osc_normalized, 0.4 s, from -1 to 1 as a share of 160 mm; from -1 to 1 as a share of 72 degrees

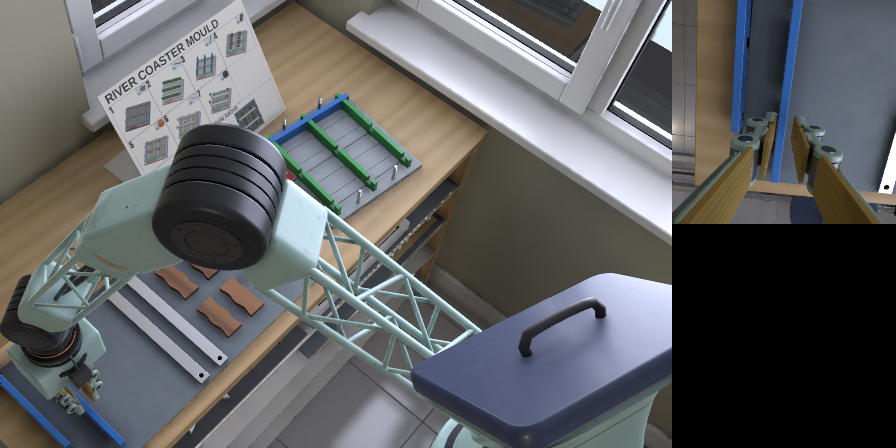R 673 375 889, 0 -2 -100, -2 -100 2, 21. Camera 72 567 2289, 30 -47 -83, -76 -65 9

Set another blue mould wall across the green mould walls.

[-0.005, 0.007, -0.020, 0.001, 0.002, 0.010, 0.76]
